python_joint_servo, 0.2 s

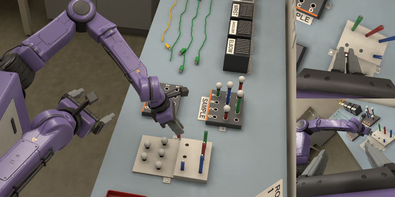R joints 144 44 69 127 133 24 9, 370 68 411, 20 88 -44, 85 -38 -37, 94. L joints 123 58 41 109 -93 -59 -98, 575 322 96, 48 8 -88, 17 -98 0, 11. Torso joints 724. Camera 656 -788 1264, -12 72 -68, 99 16 0
right.servo_j([2.507, 0.776, 1.210, 2.222, 2.322, 0.419, 0.153])
right.gripper.move(0.094)
left.servo_j([2.140, 1.020, 0.711, 1.894, -1.629, -1.023, -1.705])
left.gripper.move(0.011)
torso.move(0.724)

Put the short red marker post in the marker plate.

right.servo_j([2.509, 0.776, 1.209, 2.222, 2.322, 0.419, 0.155])
left.servo_j([2.245, 1.210, 0.626, 1.966, -1.660, -1.108, -1.698])
left.gripper.move(0.000)
